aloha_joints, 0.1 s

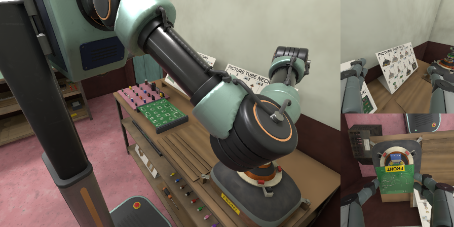R joints -4 57 110 57 -96 -62, 400 -444 342, 1 0 -100, 21 98 0, 71, tips 0 -47 146, 12 41 146, -12 42 146. L joints 19 13 79 85 -64 15, 634 129 414, 50 -84 -21, -86 -51 0, 126, tips 0 75 145, 12 -74 147, -12 -74 147. Torso joints 885. Base. Camera -156 -602 760, 55 62 -56, 73 -68 -4
[0.326, 0.220, 1.381, 1.478, -1.122, 0.262, 1.00, 0.000, 0.075, 0.145, 0.012, -0.074, 0.147, -0.012, -0.074, 0.147, -0.078, 0.999, 1.913, 0.994, -1.667, -1.077, 0.56, 0.000, -0.047, 0.146, 0.012, 0.041, 0.146, -0.012, 0.042, 0.146, 0.885, 0.000, 0.000, 0.000]

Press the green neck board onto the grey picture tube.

[0.325, 0.220, 1.385, 1.477, -1.121, 0.264, 1.00, 0.000, 0.075, 0.146, 0.012, -0.074, 0.147, -0.012, -0.074, 0.147, -0.086, 0.980, 1.901, 0.974, -1.658, -1.090, 0.45, 0.000, -0.032, 0.145, 0.012, 0.028, 0.145, -0.012, 0.031, 0.145, 0.885, 0.000, 0.000, 0.000]
